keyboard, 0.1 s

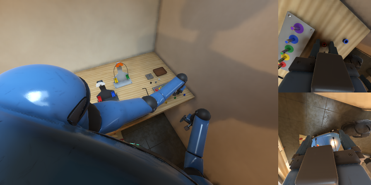R 369 773 238, 2 100 5, 74 2 -67, 94. L 331 727 520, 18 96 20, 74 0 -67, 32. Camera 1545, 0 82 57, 100 0 0

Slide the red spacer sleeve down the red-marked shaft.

L> x32
